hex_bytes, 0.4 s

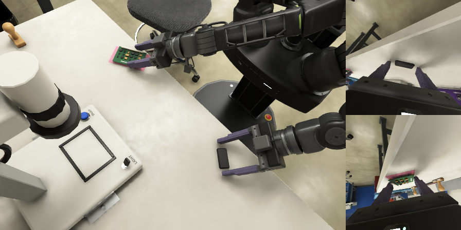R -74 580 512, -81 54 21, -25 0 -97, 69. L 203 583 169, -70 71 -4, 5 0 -100, 82. Camera 602, 8 89 45, 100 -9 0

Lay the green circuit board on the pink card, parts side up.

8107FC80C8008008002A380480080480080080086F
